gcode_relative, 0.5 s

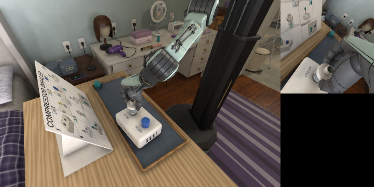R 611 378 141, 1 0 -100, 47 -88 0, 44, tips 16 24 148, 32 85 150, 8 88 150, -14 51 67. Camera 659 808 574, -14 -74 -66, -98 19 0

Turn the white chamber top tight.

G91 G1 X0.1 Y-0.1 Z0.0 A0.0 B0.0 C0.0 S59.5
M100 (thumb) 2.0 -7.8 0.0
M100 (index) -0.8 10.7 0.0
M100 (middle) 0.2 7.2 0.2
M100 (ring) 0.0 -3.0 7.1
